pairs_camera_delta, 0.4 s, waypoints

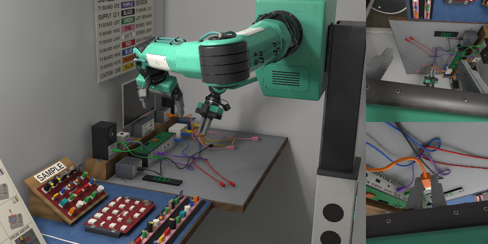R 81 44 2247, -33 94 -8, 74 20 -64, 14. L -59 -42 1577, 14 69 71, -89 -23 40, 110. Base. Camera 803, 1 -96 -29

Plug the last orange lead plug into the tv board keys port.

R: position x=-21 y=-17 z=+8 rotation rx=-1.3 ry=+28.5 rz=+10.0 grip=-14 | L: position x=+0 y=+0 z=+0 | base forward=+0 left=+0 turn_left=+0.0
